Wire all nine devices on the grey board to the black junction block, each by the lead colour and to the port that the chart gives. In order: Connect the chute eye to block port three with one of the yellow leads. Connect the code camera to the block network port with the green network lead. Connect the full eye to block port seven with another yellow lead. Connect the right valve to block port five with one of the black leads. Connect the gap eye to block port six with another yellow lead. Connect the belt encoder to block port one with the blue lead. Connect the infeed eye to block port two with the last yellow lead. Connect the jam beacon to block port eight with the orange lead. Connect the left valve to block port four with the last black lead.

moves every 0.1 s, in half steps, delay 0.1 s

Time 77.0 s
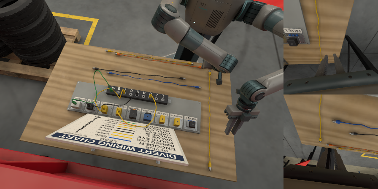C566 R605700388508585552401500515024e530623398 L617700284501587451600500501023e689618355

R572520520524494496500 L415514360466526504500e416562470
R564530516522494496500 L425526380470522504500
R550544512520496496500 L439540404474518504500
R534560510514498498500 L456556432480514504500
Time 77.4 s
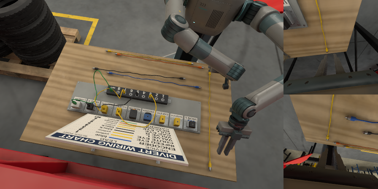C566 R616704391507577564401500512024e542632393 L603704260492578438599500486023e676627350

R522570510510500498500 L468566452486512504500
R514564508 L478562468490508502500
R508552506504500498500 L486548480494506502500
R504530506 L490528490
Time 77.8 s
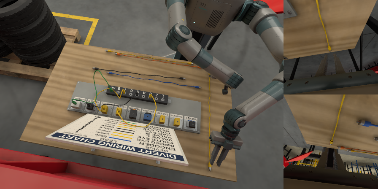C566 R621714392507571570401500511024e548643391 L597714250486572432598500479023e670638347

R502516506 L496512496
R500504504
L498498502498500500500
hold
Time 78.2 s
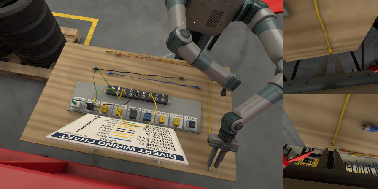C566 R622719392508570571401500511024e549646390 L596718248484571431598500478023e668641347

hold
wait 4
R498498504 L498496504
R496498504
hold
